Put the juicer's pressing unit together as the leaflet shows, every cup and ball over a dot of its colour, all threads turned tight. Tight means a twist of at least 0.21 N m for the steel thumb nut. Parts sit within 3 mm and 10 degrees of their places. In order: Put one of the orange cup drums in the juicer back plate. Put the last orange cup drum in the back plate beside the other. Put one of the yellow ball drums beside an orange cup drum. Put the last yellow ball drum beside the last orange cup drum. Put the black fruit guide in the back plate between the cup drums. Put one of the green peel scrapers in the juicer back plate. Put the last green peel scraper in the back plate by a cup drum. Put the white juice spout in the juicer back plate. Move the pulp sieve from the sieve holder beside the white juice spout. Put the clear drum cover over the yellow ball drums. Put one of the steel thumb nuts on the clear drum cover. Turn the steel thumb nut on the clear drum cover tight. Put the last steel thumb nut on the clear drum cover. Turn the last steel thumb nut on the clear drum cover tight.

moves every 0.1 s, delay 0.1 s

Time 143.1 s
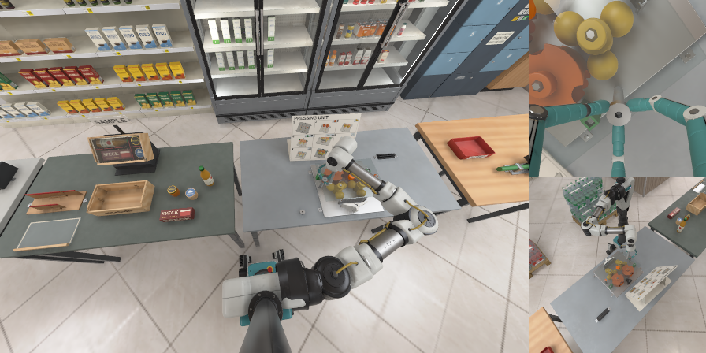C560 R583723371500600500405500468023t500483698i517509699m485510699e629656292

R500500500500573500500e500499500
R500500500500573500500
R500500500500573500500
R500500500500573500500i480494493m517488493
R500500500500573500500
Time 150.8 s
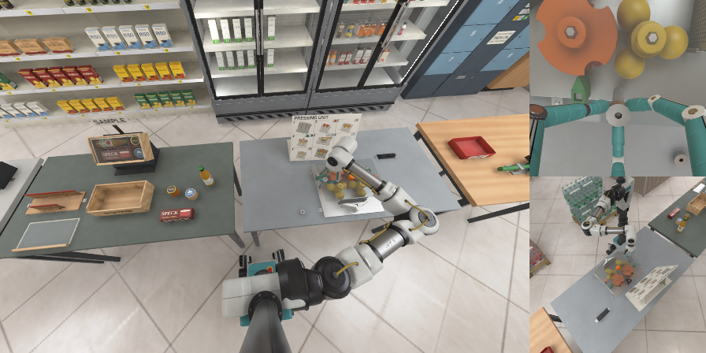C560 R583722371500600500455500411024t500482699i516508699m484510699e629656291

R499498499500573500500i484494494m513490495
R499498499500573499500e500500500
R499498499500573499500i482493494
R499498499500573500500t500512496i480492493m516489494
R499498500501573500500t500514496i478490492m518488493
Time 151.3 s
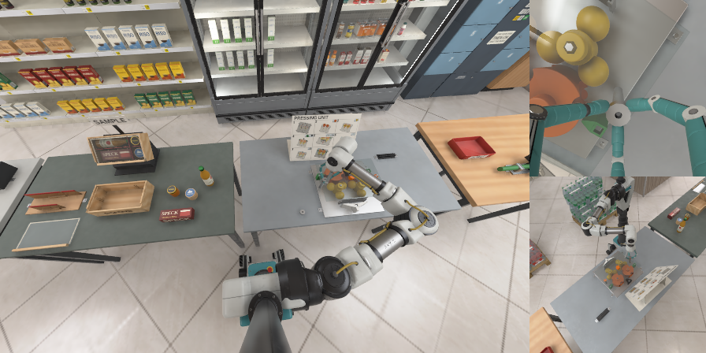C560 R583722371500600500400500498024t500482699i516509699m484509699e629656291

R499498500501573500500t500515495i478490491m519488492e500498500
R499498500500573500500i477490491
R499498500500573500500m518488493
R499498500500573500500
R499498500500573500500
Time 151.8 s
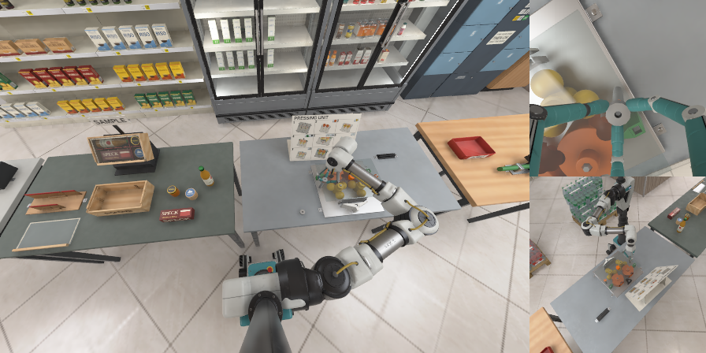C560 R583723371500600500451500587023t500482699i516508699m485508699e629656291

R499498500500573500500
R499498500500573500500e500498500
R500498499500573499500
R500498499501573499500i479491492m520491493
R500498499501573500500
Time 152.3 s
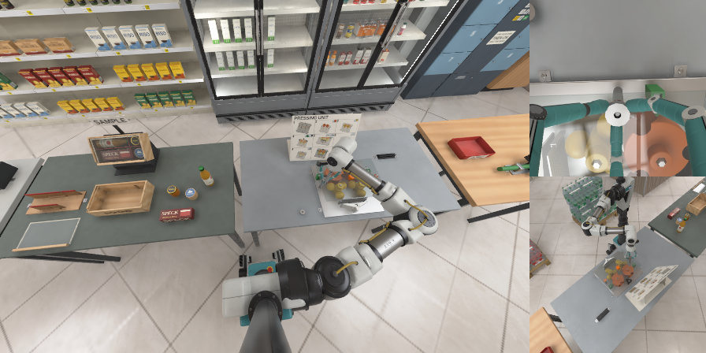C560 R583723371500600500554500584023t500482699i515508699m484508699e629656292

R500498499501573500500
R500498500500573500500
R500498500500573500500e500499500
R500498500500569500500
R500498499500549500500
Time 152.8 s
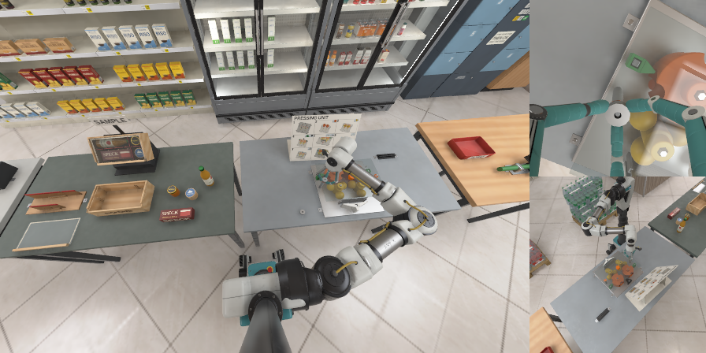C560 R583723371500600500600500492023t500482698i515509699m484508699e629657292

Ri479489491
hold
hold
hold
hold
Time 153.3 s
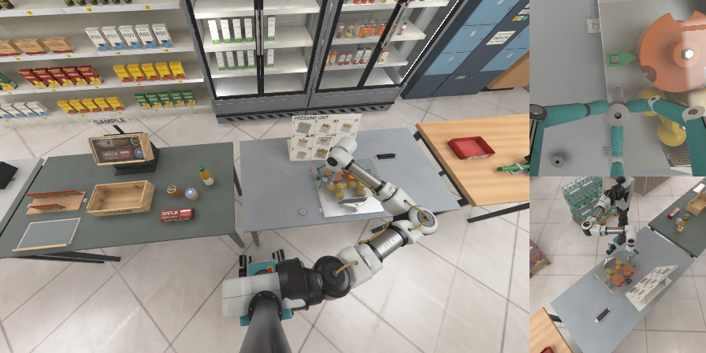C560 R583723371500600500587500451023t500482698i515509699m484508699e629657292

R500498499501502500500t500507498i489494497m511495497
R500498499501503500500t500501500i500500501m500500501
R500498499500502499500t500499500i501501500m499500500
R499499499500498499500t500499500i501501500m499501500
R499499499500490500500t500499499i502501499m499501499
R499499499500479500500t500498499i502501499m499501499
